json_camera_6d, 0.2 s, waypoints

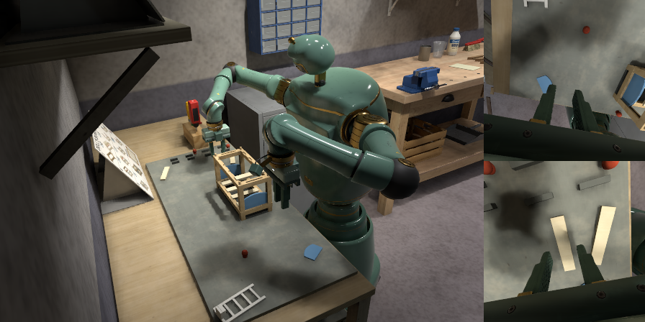R -104 -34 1533, 7 87 48, 92 -24 31, 38. L 108 108 956, 7 87 49, -41 -42 81, 27. Base. Camera 763, -7 -87 -48
{"right": {"position": [-0.104, -0.034, 1.533], "rotation": [-0.383, -0.425, 0.820, 0.921, -0.238, 0.307], "gripper": 0.038}, "left": {"position": [0.108, 0.108, 0.956], "rotation": [-0.909, 0.253, -0.331, -0.412, -0.420, 0.809], "gripper": 0.027}, "base": [0.000, 0.000, 0.000]}

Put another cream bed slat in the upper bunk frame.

{"right": {"position": [-0.103, -0.012, 1.546], "rotation": [-0.383, -0.424, 0.820, 0.921, -0.238, 0.307], "gripper": 0.038}, "left": {"position": [0.108, 0.108, 0.957], "rotation": [-0.909, 0.257, -0.329, -0.411, -0.414, 0.812], "gripper": 0.027}, "base": [0.000, 0.000, -0.001]}
